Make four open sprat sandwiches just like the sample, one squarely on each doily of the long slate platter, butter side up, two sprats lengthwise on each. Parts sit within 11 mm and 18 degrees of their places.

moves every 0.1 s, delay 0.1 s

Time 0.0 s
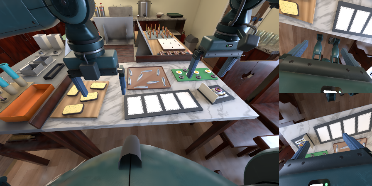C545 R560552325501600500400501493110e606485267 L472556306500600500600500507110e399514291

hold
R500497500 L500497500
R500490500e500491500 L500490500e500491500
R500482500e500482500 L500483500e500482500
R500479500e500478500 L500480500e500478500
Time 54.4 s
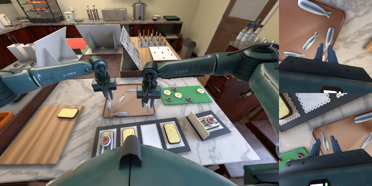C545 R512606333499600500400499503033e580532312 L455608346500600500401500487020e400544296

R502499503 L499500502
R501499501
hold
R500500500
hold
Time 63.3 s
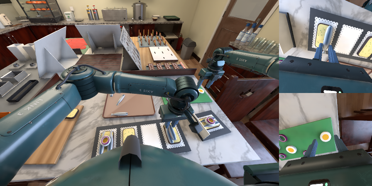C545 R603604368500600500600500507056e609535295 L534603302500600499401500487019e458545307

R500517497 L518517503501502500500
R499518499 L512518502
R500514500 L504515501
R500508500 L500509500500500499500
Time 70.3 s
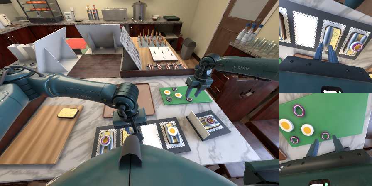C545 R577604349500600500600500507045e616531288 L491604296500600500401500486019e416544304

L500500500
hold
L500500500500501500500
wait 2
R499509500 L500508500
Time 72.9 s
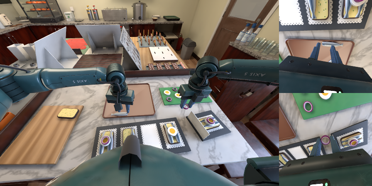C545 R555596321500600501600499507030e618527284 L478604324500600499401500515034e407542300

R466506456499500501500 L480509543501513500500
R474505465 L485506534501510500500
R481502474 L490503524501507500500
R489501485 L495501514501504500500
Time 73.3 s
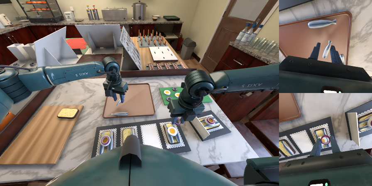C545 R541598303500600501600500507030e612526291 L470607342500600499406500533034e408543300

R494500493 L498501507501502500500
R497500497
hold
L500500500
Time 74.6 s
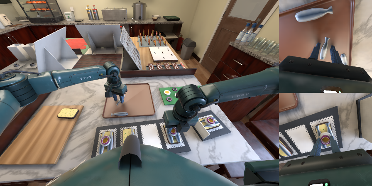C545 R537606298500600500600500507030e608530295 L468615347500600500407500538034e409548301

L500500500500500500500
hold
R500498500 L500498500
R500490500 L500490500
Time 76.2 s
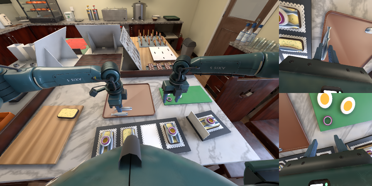C545 R543602340500600499600500507056e603529300 L475603322500600500504500600020e404540298

R505507546 L509501467500547500500
R504504536 L509500467500547500500e503496502
R502502525 L509500468500546500500
R502501515 L509500470501543500500
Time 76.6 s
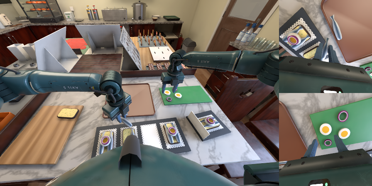C545 R545604361500600500600500507056e593533307 L479604307500600500574500568020e405540299

R501501507 L508500473500538500500
R500500503 L506500479500530501500
L504500486500521500500
R500501501 L502500492500512500500
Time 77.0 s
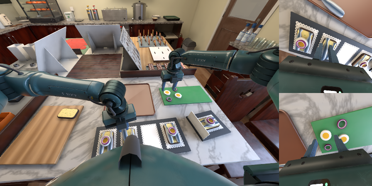C545 R546604364500600500600500507056e592533307 L482604297500600500596500526020e407540300

L501500496500506500500
R500500500
L500500499500501500500
hold
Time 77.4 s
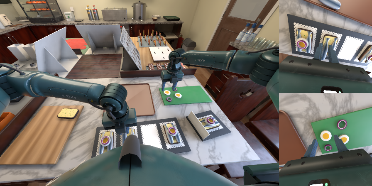C545 R546605364500600500600500507056e591533307 L483604295500600500599500514020e408540301

L500500500
hold
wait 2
R501509500 L501509500500499500500
R501517501 L501517500500498500500
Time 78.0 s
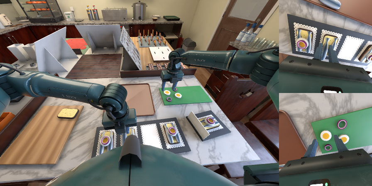C545 R546604364500600500600500507056e592533307 L483604295500600500599500514020e408540301

R501519500 L501517500500498500500
R500514500 L500513500
R500508500 L500508499
R500504500500500500482 L500504500500500500510
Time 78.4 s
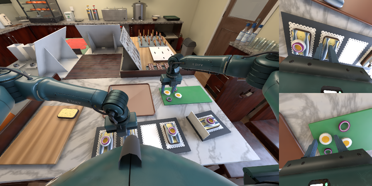C545 R546612364500600500600500507056e591537308 L483611295500600500599500516020e409544301

L500502500500500500503
hold
hold
hold
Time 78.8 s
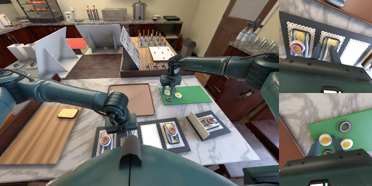C545 R546612364500600500600500507041e591537308 L483612295500600500599500516030e409544301

hold
R501500500500500500496
hold
R500498500 L500498500
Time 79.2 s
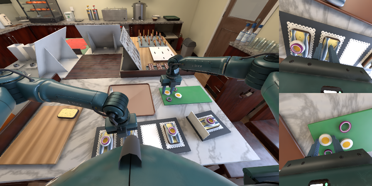C545 R546612364500600500600500507040e591537308 L483612295500600500599500516023e409544301

R500490500 L500490500
R499481499e501486499 L498481500500499500500
R494474493e502482498 L492478503500496500500
R487473484e504484497 L482481506500491500540e481486491
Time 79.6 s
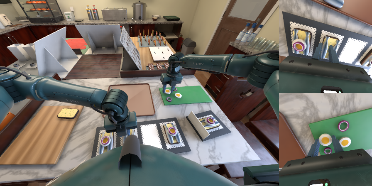C545 R546608364500600500600500507040e591534307 L483607295500600500599500517023e408542301

R477481471 L468488512500485500540e468488482
R469491460 L457496516500479500540
R463498452 L449501518499475500536
R460500449 L445501520499473500500
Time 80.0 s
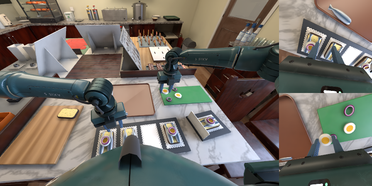C545 R537600352500600501600500507040e593529306 L470602299500600500593500537047e395538293

R459500447 L443500521500472500500
R459500447 L444500521500472500500
R459500447 L445500521500473501500
R459500448e469495511 L444500521500473501500
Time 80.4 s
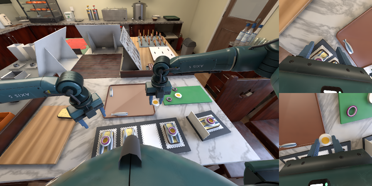C545 R517600327500600501600500507040e585526310 L443602309501600500566500575074e376538272

R459500448e464494511 L444502521500473500500
R460500448e459494510 L444504521500473500500
R463500452e460498509 L449506519500475500500
R467499458e460499506 L455506517500478501500
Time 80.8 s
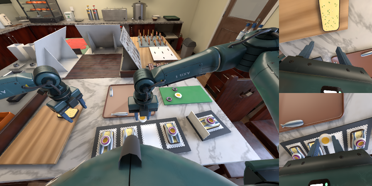C545 R502600308501600501600499507040e572524313 L422603317501600500536500593074e371538262

R474500466499500501500 L464504513500483501500
R482500476 L475502509501488500500
R489500485 L486500506501492500500
R495500493 L493500503
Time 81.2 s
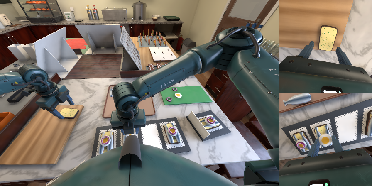C545 R490600293500600500600500507040e558524315 L406605322501600500510500599074e369539258

R498500498 L497500502500499501500
hold
hold
R500500500
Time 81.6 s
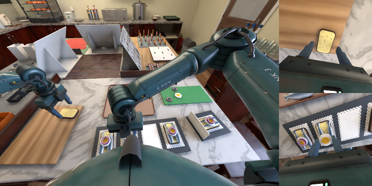C545 R489600291500600500600500507040e556524315 L404605323500600500507500600074e369539257

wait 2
R500509501 L500509499
R501517502 L500517499
R500518502 L499518499
R500514501 L500513500
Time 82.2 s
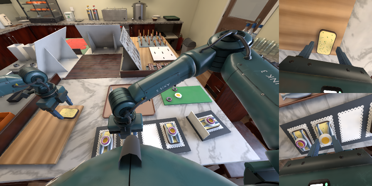C545 R489605292500600500600500507040e556527315 L404609323500600500507500600074e369540258

R500508500 L500509499
R500504501500500500510 L500505500500500500474
hold
hold
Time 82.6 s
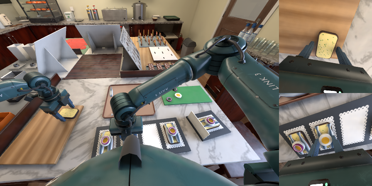C545 R489608292500600500600500507046e555529315 L404613323500600500507500600066e369541258

hold
hold
hold
hold
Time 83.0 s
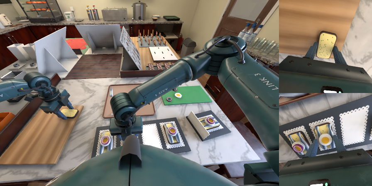C545 R489608292500600500600500507050e555529315 L404613323500600500507500600050e369541258

hold
R500499500 L500498500
R500491500 L500490500
R501482501 L501481499e498492497
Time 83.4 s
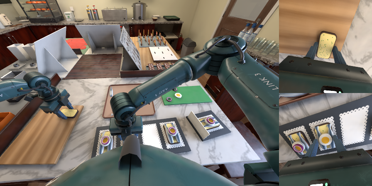C545 R489607292500600500600500507050e555529315 L404612323500600500507500600050e369541258

R506481506 L508476497500503500500e499490499
R513486514500500500495 L519476495500507500500
R522493525 L534484492500512500500
R529497534 L545494488500516500500
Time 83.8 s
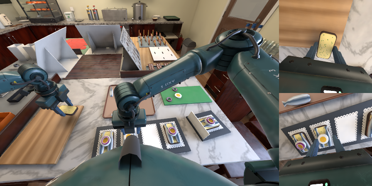C545 R493601296500600500600500507045e560525315 L410602322500600500514500599050e369538258

R535500540 L553500486500519500500
R538501543 L557501485500521500500
R539501544 L559500484499522500500e518498534
R539500544501500499500 L559500484499522500500
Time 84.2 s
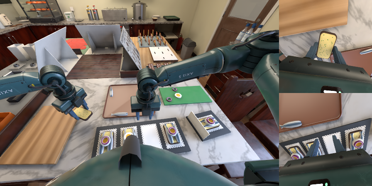C545 R508600314499600499600501507045e578526312 L433602315500600500542500591050e373538267

R539500544 L559500484500521500500
R539501545 L559501484500521499500
R539500545 L559500484500521499500e537499540
R539500545 L559500484500522499500e544498540
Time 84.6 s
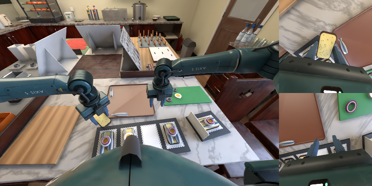C545 R525601332500600500600500507045e591527307 L458603309500600500568500573050e385539284

R539500544 L558499485500521500500
R539501544 L559500484500521500500
R539504544e503504499 L560503484500522500500
R538507544 L558506485500521499500
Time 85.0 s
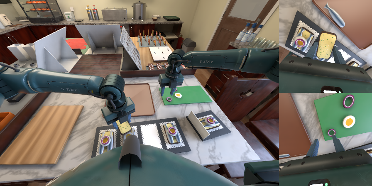C545 R544601354500600500600500507045e597530304 L487602301499600500590501544050e412539303

R536508541 L554507486500519499500
R531508536 L548506487500517499500
R524506528 L538506490500514499500
R516503519 L525505493500510499500
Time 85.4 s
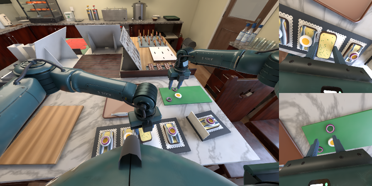C545 R557604368499600500600501507045e595533305 L506605296500600500598500521050e430541308

R509501511 L514503496500505500500
R504500506 L508501498500503500500
R501500503
R500500501 L501500500
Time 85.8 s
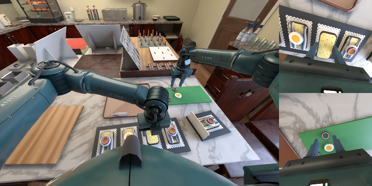C545 R561604372499600500600501507045e593534306 L512606295500600500599500514050e438542308

hold
hold
hold
L500509500
L500517500
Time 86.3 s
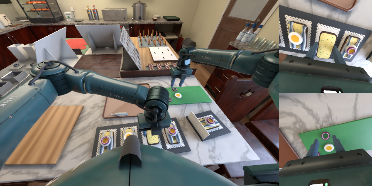C545 R561604372500600500600500507045e593534307 L512607295500600500599500514050e438542308

L500518500
L500514500
L500509500
L500504500500500500517
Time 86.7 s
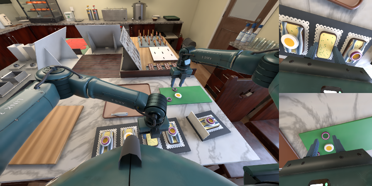C545 R561604372500600500600500507045e593534307 L512614295500600500599500514050e439546308

hold
hold
hold
L500499500
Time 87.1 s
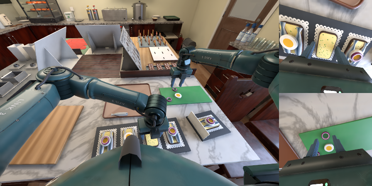C545 R561604372500600500600500507045e593534307 L512614295500600500599500514067e439546308

L500491500
L499481502
L494474507
L488473515500500500462
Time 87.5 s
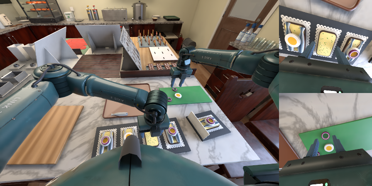C545 R561604372500600500600500507045e593534307 L512609295500600500599500514067e438544308

L479481527500499500500
L471492536
L465498543500498500500
L463500547
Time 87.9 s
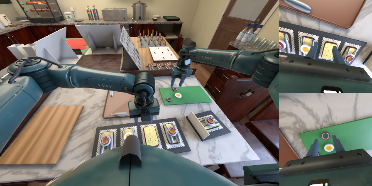C545 R561604372500600500600500507045e593534307 L500602310500600500599500515039e425539307

L462500549500498500500
L462500548
L462500549501498500500
L462500548
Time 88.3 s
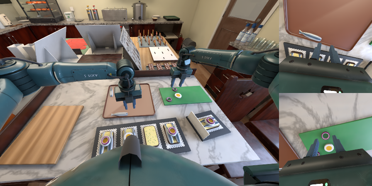C545 R561604372500600500600500507045e593534306 L485602328500600499599500517029e415539304

L462500549501498500500
L462501548
L462505548
L462509548500498501500
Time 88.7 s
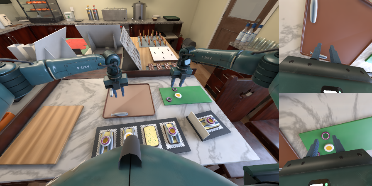C545 R561604372500600500600500507045e593534307 L466603352501600500598500519029e410540302

L466512544
L471512539501499500500
L477509530501499500500
L484505521501499500500
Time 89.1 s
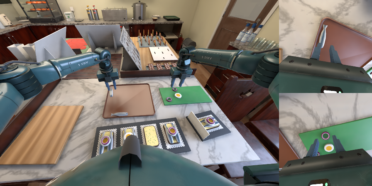C545 R561604372500600500600500507045e593534306 L454607367500600499598500522029e414542303

L491502513
L496501507
hold
L500500501
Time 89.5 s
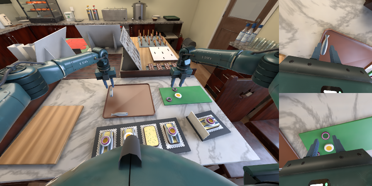C545 R561604372500600500600500507045e593534307 L450608372501600500598500522029e418544304

hold
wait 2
L503500495
R500502500 L505501490
R500509500 L506508487
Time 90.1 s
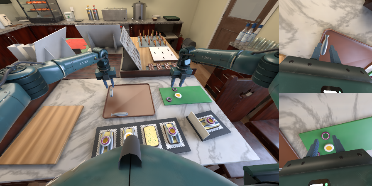C545 R561604372500600500600500507045e593534306 L451608371500600500598500522029e417544304

R501517500 L506515488500501500500
R501518500 L504516492
R500514500 L501512497
R499509500 L500508500
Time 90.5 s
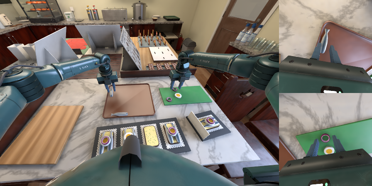C545 R561610372500600500600500507045e593537307 L453613366500600500598500521029e414545303

R500505500500500500481
L500502500
hold
hold
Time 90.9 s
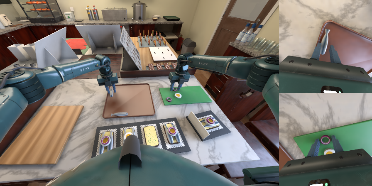C545 R561612372500600500600500507036e592538307 L453615366500600500598500521029e414546303

hold
hold
R500499500500500500496 L501502500
R500491500 L502502500
R499481500 L504502501
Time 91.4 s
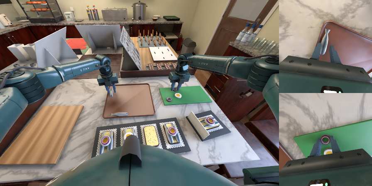C545 R561612372500600500600500507030e592538307 L453615366500600500598500521029e414546303

R493473494 L507502501
R486472485 L509502501
R476477473 L508502501
R467485462e508485494 L507502501
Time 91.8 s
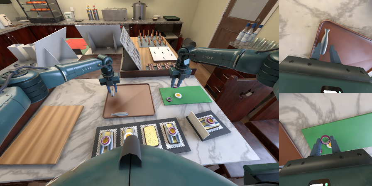C545 R555600366500600501600500507029e596532305 L456615367500600500598500521029e417547304

R460493455e504487496 L505502501
R457498452e499490499 L503501501
R455500450 L502492501
R455500450 L501484501
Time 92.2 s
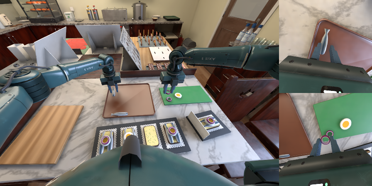C545 R539598348500600501600500507029e597527304 L457614367500600500598500521029e418546304

R455500449 L497482504
R455500450 L494489508
R454501449 L493495511
R455500449e467494513 L493499511
